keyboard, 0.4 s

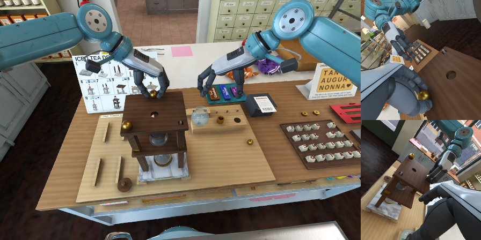R 118 317 360, 0 100 0, -99 0 17, 90, tips 15 -7 124, 23 96 127, 7 100 125. L -84 334 378, 2 100 0, -100 2 -8, 19, tips 16 -29 124, 24 -63 125, 6 -64 125. Base. Camera 1439, 0 78 63, 100 0 0

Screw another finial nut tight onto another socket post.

L> w1 e38 x15
